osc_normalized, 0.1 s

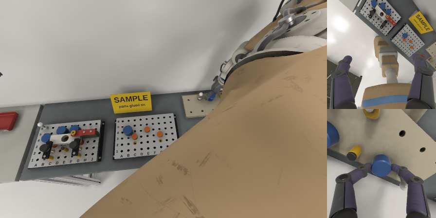R 173 -576 45, 15 -4 -99, 22 97 0, 38, tips 0 -28 146, 0 27 147. L 402 76 527, 0 0 -100, 0 -100 0, 126, tips 0 75 146, 0 -74 147. Base. Head -49 60. Camera 58 -55 722, 33 -37 -87, -75 -66 0

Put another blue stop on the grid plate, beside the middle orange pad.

[0.007, 0.010, 0.091, 0.002, 0.003, 0.014, 0.64, 0.000, 0.000, 0.000, 0.000, 0.000, 0.000, 0.000, 0.000, 0.000, 0.000, 0.000, 0.000, -1.00, 0.000, 0.000, 0.000, 0.000, 0.000, 0.000, 0.000, 0.000, 0.000, 0.000, 0.000]
